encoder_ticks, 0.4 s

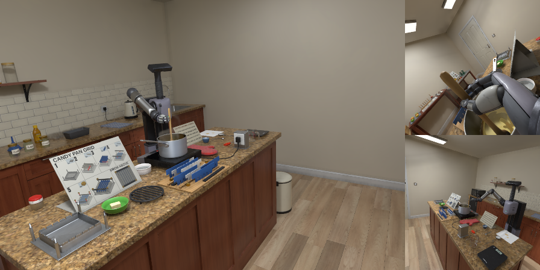R joints 144 37 11 101 -5 41 57, 668 -255 294, 86 50 -5, 50 -86 -4, 10, tips 12 24 105, 19 46 105, 4 47 105, -9 37 46. Torso joints 826. Base. Camera 2353 -1129 657, -80 54 -26, 58 81 -8
3683,2463,2173,3197,1989,2517,2702,10,12,24,105,19,46,105,4,47,105,-9,37,46,826,0,0,2048

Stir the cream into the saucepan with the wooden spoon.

3685,2463,2173,3198,1990,2516,2702,0,14,52,94,16,30,97,4,35,99,-9,37,46,826,0,0,2048
